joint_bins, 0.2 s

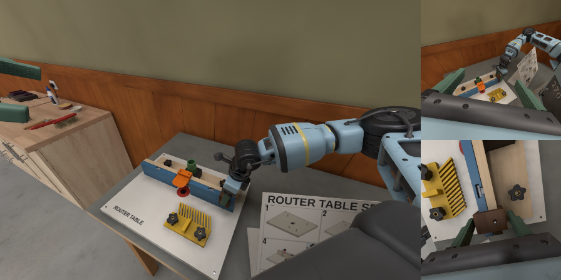R joints 107 51 -116 117 -100 58 23, 419 -213 98, 15 16 -98, 69 -72 -1, 71. L joints 85 44 -26 112 -71 78 -17, 401 140 525, 25 -88 -40, -96 -17 -21, 110. Torso joints 510. Base. Camera 106 -30 592, 77 -28 -57, -34 -94 0

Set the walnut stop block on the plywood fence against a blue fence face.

136 131 134 132 138 137 125 167 128 128 128 128 128 128 128 255 128 128 128 128
